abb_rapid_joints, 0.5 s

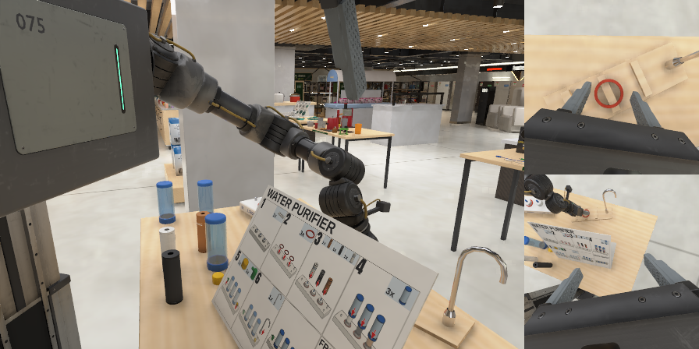R joints 105 33 -70 105 -84 14 -77, 538 -121 485, 21 46 -86, 91 -42 0, 110. L joints 50 45 -71 93 -57 -51 -46, 577 352 59, 47 16 -87, 32 -95 0, 70. Torso joints 845. Base. Camera 476 -378 480, -24 94 -26, 97 24 0
T_ROB_R: MoveAbsJ [104.7,33.5,-69.6,105.0,-83.6,14.1,-76.5], vmax, fine, tool0;
T_ROB_R: g_MoveTo 110.0;
T_ROB_L: MoveAbsJ [50.4,44.7,-71.2,92.7,-56.9,-51.4,-45.5], vmax, fine, tool0;
T_ROB_L: g_MoveTo 70.3;
Set_torso [845.3];
Set_base [0.0,0.0,0.0];

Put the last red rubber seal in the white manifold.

T_ROB_L: MoveAbsJ [48.4,43.9,-73.4,89.0,-48.6,-50.6,-51.4], vmax, fine, tool0;
Set_base [0.2,0.0,0.0];
